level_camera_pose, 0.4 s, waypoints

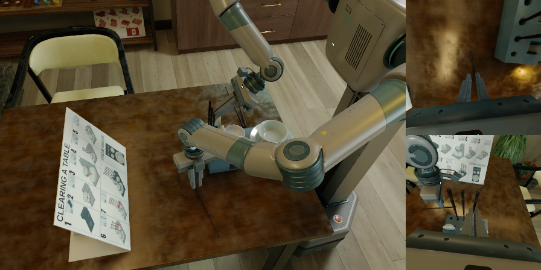R 53 834 778, -69 71 -13, -19 0 98, 5. L -8 990 593, 3 100 -8, 91 0 41, 14. Base. Camera 1039, 1 77 64, 100 -2 0
R513709444431571487481500598005 L498747398503600492591500541014 B500500500

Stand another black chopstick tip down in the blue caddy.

R513709444431571487481500598017
